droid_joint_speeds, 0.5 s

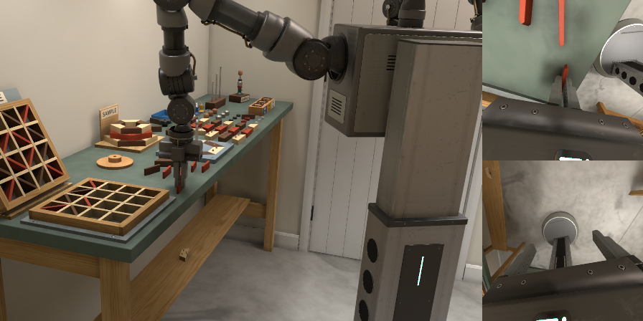R joints 134 21 -99 129 -68 36 -158, 367 -121 303, 0 0 -100, 0 -100 0, 110. L joints 2 119 -77 130 -13 -10 -99, 120 578 22, 0 1 -100, -31 -95 -1, 6. Torso joints 772. Base. Camera -1171 665 505, 93 -18 -30, -18 -98 5

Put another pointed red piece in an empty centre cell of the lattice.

[0.00, 0.00, 0.00, 0.00, 0.00, 0.00, 0.00, 0.00, 0.06, 0.28, -0.05, 0.04, 0.02, 0.25, 0.15, 1.00, 0.000, 0.000, 0.000, 0.000]
